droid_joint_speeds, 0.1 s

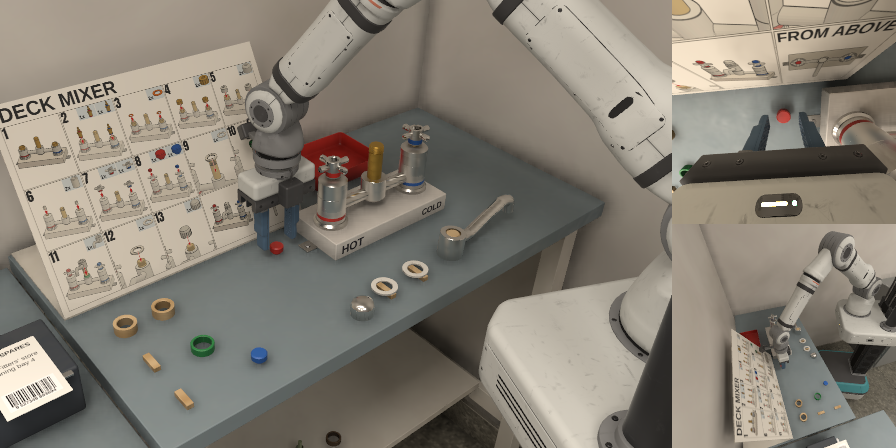R joints -41 49 94 0 38 18, 495 383 33, 0 0 -100, 39 -92 0, 42. Torso joints 521. Camera -453 610 725, 78 -27 -57, -29 -95 4

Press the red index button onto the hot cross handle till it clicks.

[0.00, 0.07, -0.02, 0.00, -0.06, -0.01, 0.67, 0.000]
